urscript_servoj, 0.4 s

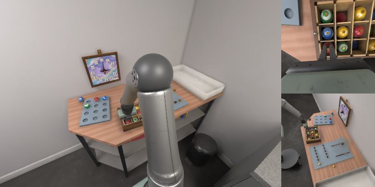R joints 11 21 7 126 -7 20 6, 492 -42 78, 24 -2 -97, -9 -100 0, 9. Torso joints 530. Camera 9 109 703, 69 -37 -62, -47 -88 0
servoj([0.1993, 0.3584, 0.1210, 2.1967, -0.1230, 0.3463, 0.1072])
rq_move(235)
set_torso([0.530])

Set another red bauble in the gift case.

servoj([0.1959, 0.3692, 0.1163, 2.2014, -0.1268, 0.3298, 0.1102])
rq_move(200)
